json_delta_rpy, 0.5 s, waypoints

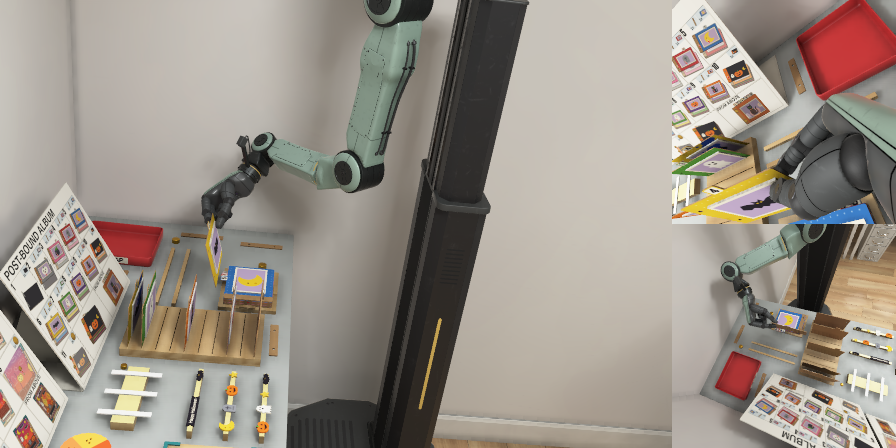R 434 -95 170, 1 93 -37, 81 -22 -54, 0, tips 18 48 148, 23 64 150, 8 54 76, -13 52 67. Base. Camera 326 1595 1071, -10 -88 -46, -99 5 12

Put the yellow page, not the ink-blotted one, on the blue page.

{"arm": {"position": {"x": -53.8, "y": -25.4, "z": -30.3}, "rotation": {"roll": -1.3, "pitch": 32.8, "yaw": -1.2}, "thumb": {"thumb_x": 8.0, "thumb_y": 28.0, "thumb_z": -12.0}, "index": {"index_x": 4.0, "index_y": -28.4, "index_z": -14.1}, "middle": {"middle_x": 0.0, "middle_y": 0.0, "middle_z": -0.1}, "ring": {"ring_x": 0.0, "ring_y": 0.3, "ring_z": -0.4}}, "base": {"forward": 0.2, "left": 0.0, "turn_left": 0.0}}
